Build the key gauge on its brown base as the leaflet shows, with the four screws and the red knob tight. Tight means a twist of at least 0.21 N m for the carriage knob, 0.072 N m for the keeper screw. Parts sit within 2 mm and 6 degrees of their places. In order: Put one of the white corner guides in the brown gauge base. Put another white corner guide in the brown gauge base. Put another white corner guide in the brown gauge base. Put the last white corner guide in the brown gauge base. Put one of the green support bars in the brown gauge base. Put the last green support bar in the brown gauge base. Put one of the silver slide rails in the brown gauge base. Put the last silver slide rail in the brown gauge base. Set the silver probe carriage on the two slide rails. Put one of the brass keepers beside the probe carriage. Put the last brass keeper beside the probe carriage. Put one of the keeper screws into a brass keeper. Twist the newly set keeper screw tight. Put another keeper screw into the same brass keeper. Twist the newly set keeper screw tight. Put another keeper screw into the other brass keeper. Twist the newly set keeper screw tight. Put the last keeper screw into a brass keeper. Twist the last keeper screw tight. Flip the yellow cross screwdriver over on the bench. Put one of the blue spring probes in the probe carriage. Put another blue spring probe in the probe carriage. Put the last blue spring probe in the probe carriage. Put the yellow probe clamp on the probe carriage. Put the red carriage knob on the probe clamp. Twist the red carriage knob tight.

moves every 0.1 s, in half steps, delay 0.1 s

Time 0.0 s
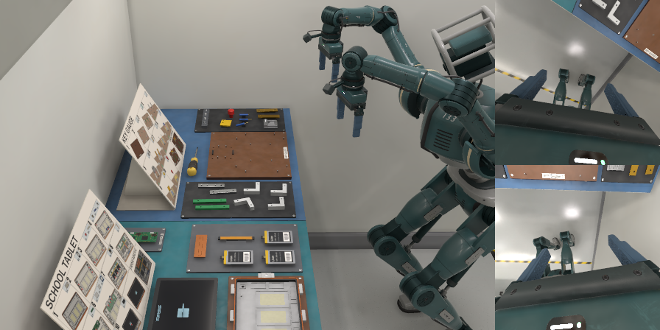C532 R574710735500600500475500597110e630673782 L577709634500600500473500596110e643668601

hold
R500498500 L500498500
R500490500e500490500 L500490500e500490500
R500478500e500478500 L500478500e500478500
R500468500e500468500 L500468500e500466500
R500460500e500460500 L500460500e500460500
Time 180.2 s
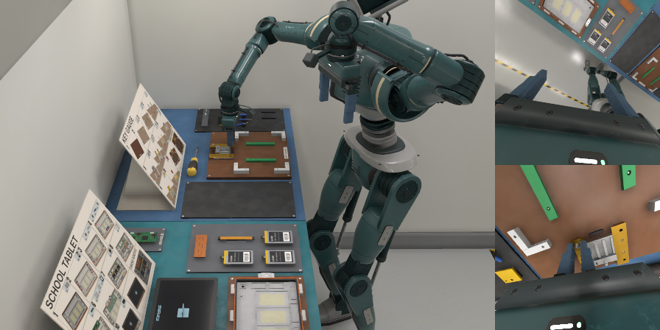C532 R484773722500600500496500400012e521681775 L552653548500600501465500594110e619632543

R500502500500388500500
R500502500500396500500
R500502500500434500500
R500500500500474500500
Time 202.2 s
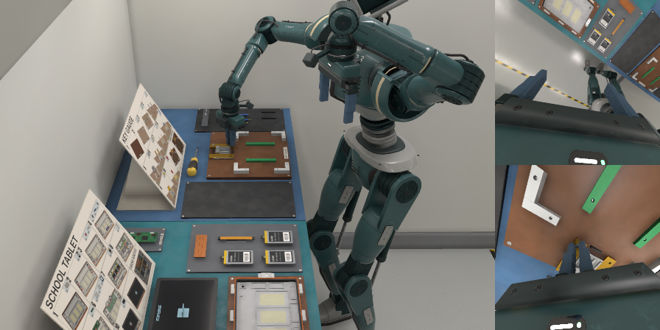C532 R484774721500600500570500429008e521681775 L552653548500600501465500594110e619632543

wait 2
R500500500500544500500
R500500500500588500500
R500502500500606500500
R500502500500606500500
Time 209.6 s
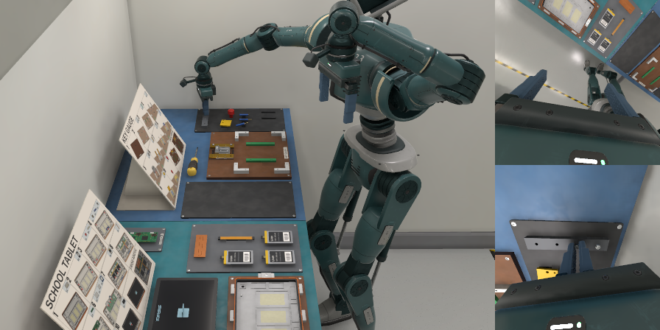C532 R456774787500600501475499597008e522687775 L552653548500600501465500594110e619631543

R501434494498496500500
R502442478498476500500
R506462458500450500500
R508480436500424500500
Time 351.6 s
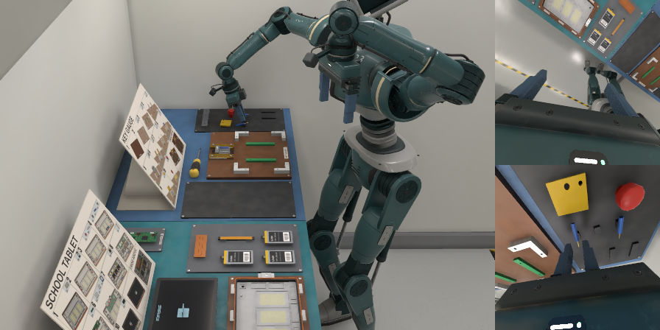C532 R496771767533594496510500599020e536675786 L552653548500600501465500594110e619632543

R506518499
R504510498
hold
hold
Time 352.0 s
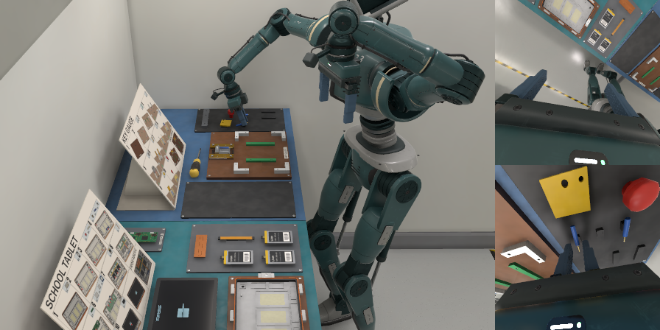C532 R498775766533594496511500599020e535676786 L552653548500600501465500594110e619632543

R500500500500500502480
hold
hold
hold
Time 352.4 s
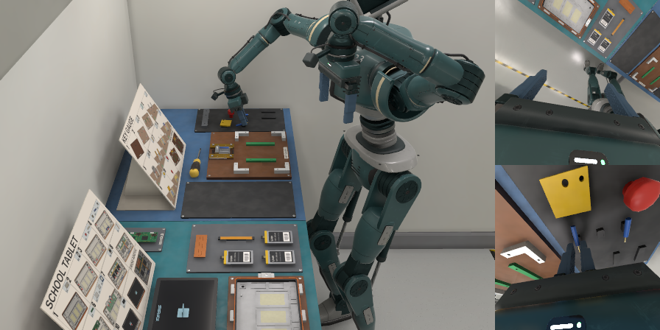C532 R498775766532595496511500599008e536676786 L552653548500600501465500594110e619632543

hold
hold
R500488500
R498474500
R497452494
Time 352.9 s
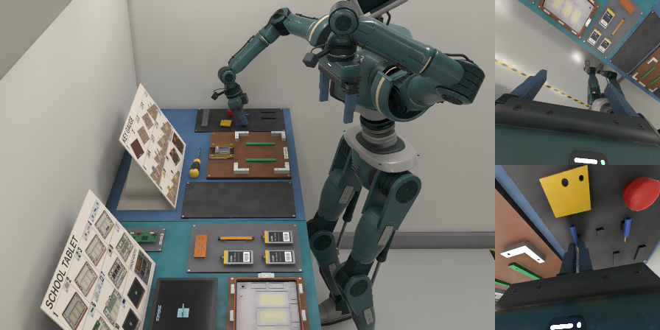C532 R498775766532595496511500599007e536676786 L552653548500600501465500594110e619632543

R496438480
R487452447501498508500
R479478416503496514500
R475496397501494516500
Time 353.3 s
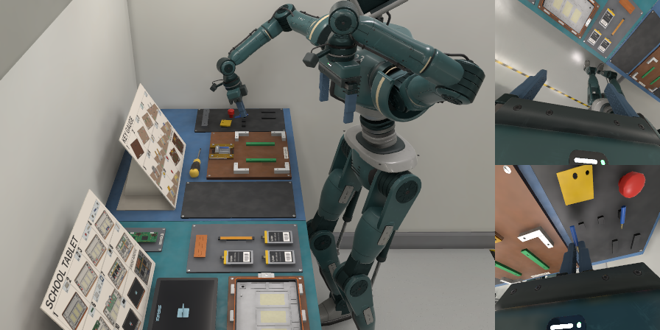C532 R496764761530595497511500599007e539673788 L553653548500600501465500594110e619632543

R475500395501494516500
R475502395500496518500e456512474
R475500395500496518500
R475500397498494518500
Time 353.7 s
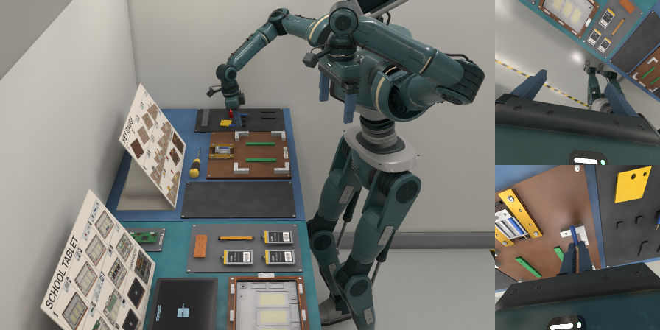C532 R491764739518598499507500600007e532676784 L552653548500600501465500594110e619632543

R475502395498494518500
R475504397500496518500
R476508406501496516500
R486522432501496510500
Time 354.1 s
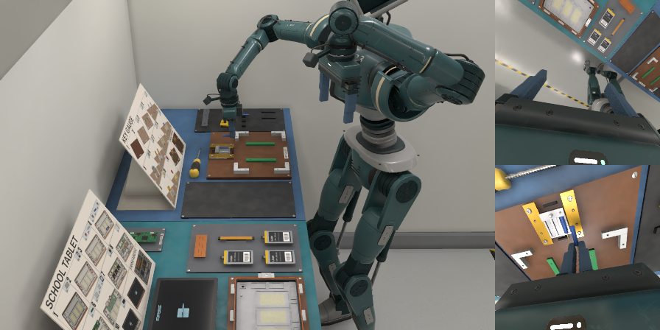C532 R486764717505600500503500600007e521680775 L552653548500600501465500594110e619632543

R493536465499498506500
R497534488
R498520498
R500508500
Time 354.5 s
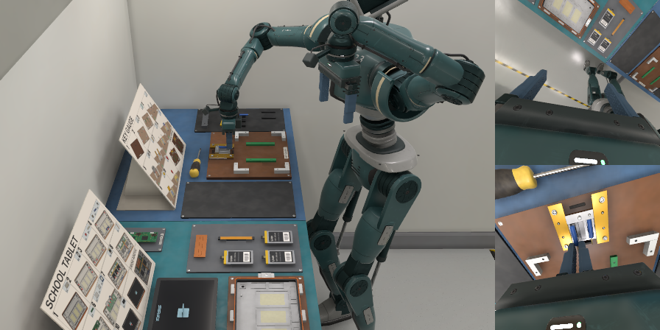C532 R483770708500600500501500600007e515685768 L552653548500600501465500594110e619632543

hold
R500500500
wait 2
R506504499
R512508499
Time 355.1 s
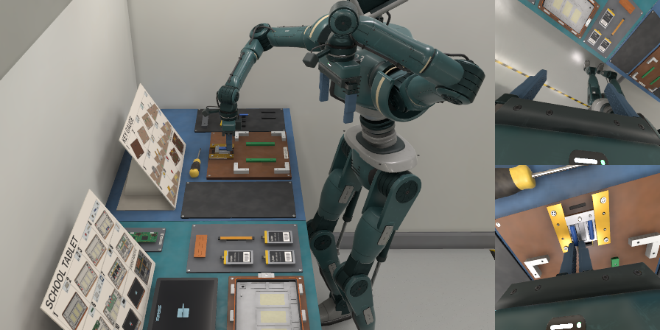C532 R483771708500600500501500600007e515685768 L552653548500600501465500594110e619632543

R512510499
R506510501
R500508500
R496504500
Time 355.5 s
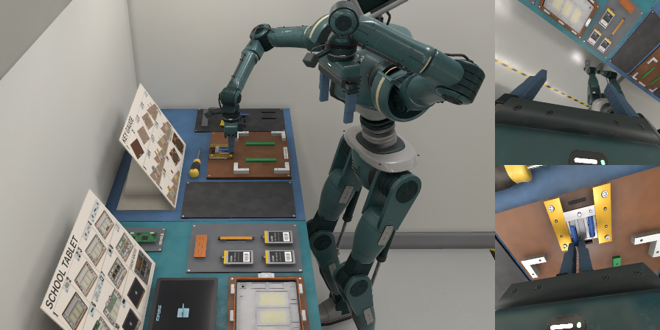C532 R485773708500600500501500600007e516686768 L552653548500600501465500594110e619632543

R496504500
R498506500
Re494494495
hold
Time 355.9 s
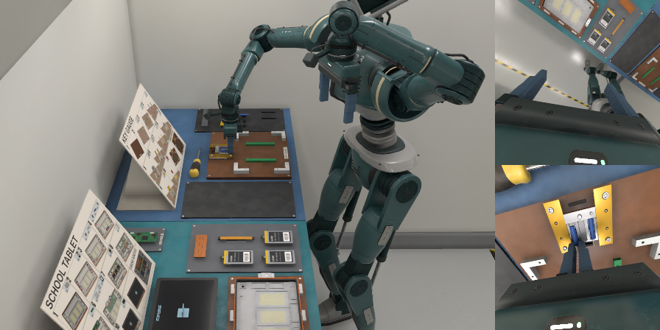C532 R485774708500600500501500600007e515686768 L552653548500600501465500594110e619632543

hold
hold
R500504500500500498510
R500504500500500498505
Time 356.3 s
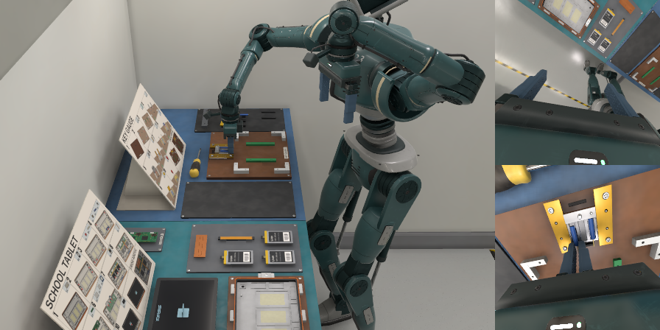C532 R485774708500600500501500600007e515685768 L553653548500600501465500594110e619632543

hold
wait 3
R500502502
R500500502500500500488
hold
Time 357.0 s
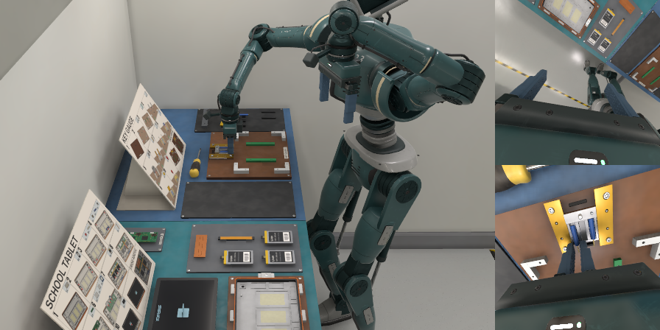C532 R485774707500600500501500600012e515685767 L552653548500600501465500594110e619632543

hold
hold
hold
hold
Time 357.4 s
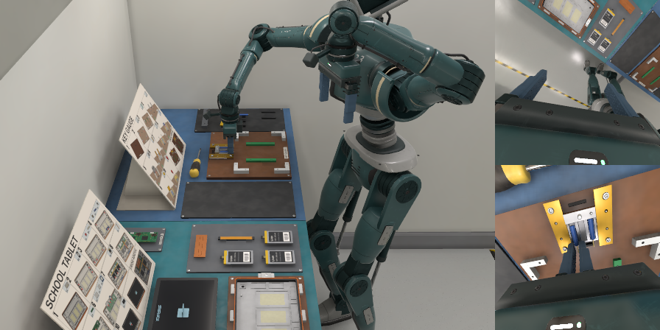C532 R485774708500600500501500600007e515685768 L552653548500600501465500594110e619632543

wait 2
R500498500
R498496500
R496496500
R494500499
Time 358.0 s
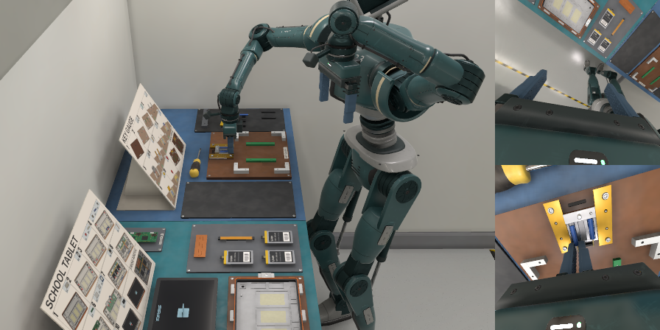C532 R485773708500600500501500600007e515685768 L552653548500600501465500594110e619632543

R496504500
R498506500
hold
hold
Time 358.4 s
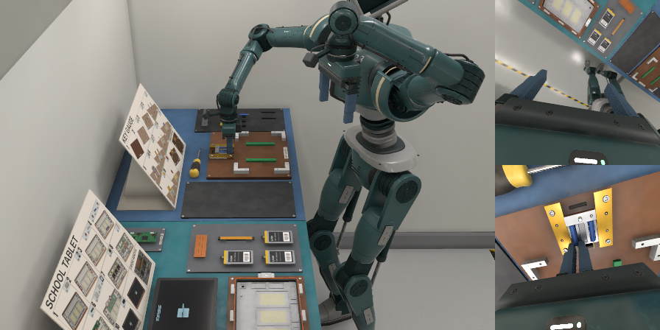C532 R484774708500600500501500600007e514685767 L552653548500600501465500594110e619632543

hold
R500502500500500500510
R500502500500500500505
hold
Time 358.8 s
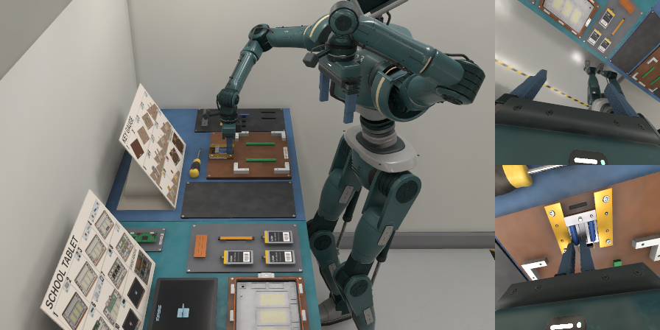C532 R484774707500600500501500600015e514686767 L552653548500600501465500594110e619632543

hold
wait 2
R500492502
R502476502500500500508
R501454510
